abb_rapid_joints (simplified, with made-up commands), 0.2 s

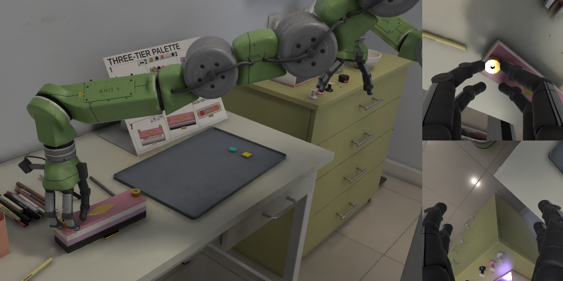R joints 10 -38 95 49 129 136 66, 436 -259 203, 0 0 -100, 60 80 0, 126, tips 18 -74 147, 18 74 147, -18 74 147, -18 -74 147. L joints 53 44 16 18 30 -99 111, 414 642 73, -5 -5 -100, 68 -73 0, 19, tips 19 17 147, 18 -18 147, -18 -18 147, -18 17 146. Torso joints 759. Base. Camera -418 964 695, 69 -57 -44, -61 -79 6
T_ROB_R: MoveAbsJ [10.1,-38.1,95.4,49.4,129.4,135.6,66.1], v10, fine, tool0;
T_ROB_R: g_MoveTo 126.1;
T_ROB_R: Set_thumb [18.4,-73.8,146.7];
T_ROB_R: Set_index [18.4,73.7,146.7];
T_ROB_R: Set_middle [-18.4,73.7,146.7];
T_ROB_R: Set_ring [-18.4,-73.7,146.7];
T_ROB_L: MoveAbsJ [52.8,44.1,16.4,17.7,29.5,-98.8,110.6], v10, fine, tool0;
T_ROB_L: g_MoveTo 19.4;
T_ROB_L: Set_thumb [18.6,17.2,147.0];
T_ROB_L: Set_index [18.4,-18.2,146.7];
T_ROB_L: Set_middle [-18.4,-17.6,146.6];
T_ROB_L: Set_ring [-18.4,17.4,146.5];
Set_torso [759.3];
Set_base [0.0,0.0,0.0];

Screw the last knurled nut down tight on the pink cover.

T_ROB_R: MoveAbsJ [10.1,-38.2,95.4,49.4,129.4,135.6,66.1], v10, fine, tool0;
T_ROB_L: MoveAbsJ [52.9,45.0,15.1,17.7,29.2,-98.5,107.4], v30, fine, tool0;
T_ROB_L: g_MoveTo 2.9;
T_ROB_L: Set_thumb [18.6,12.2,145.1];
T_ROB_L: Set_index [18.4,-11.2,144.7];
T_ROB_L: Set_middle [-18.4,-11.6,144.6];
T_ROB_L: Set_ring [-18.4,11.4,144.5];
Set_base [-0.1,0.0,0.0];
